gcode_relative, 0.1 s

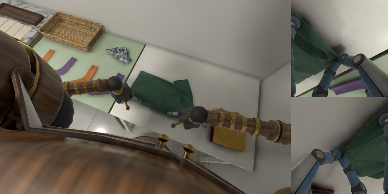R 403 -134 37, 20 0 -98, 98 1 20, 0, tips 0 -9 178, 116 0 177, 0 11 179, -129 0 171. L 401 296 39, 20 0 -98, -98 0 -20, 0, tips 0 8 180, 116 0 177, 0 -11 179, -116 0 177. Base. Camera 91 24 916, 38 15 -91, 37 -93 0

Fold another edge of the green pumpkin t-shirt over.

T1 G91 G1 X-4.0 Y0.0 Z-1.1 A-0.1 B0.1 C0.0 S0.0
T2 G91 G1 X-3.7 Y-0.2 Z-1.5 A-0.2 B0.3 C0.0 S0.0
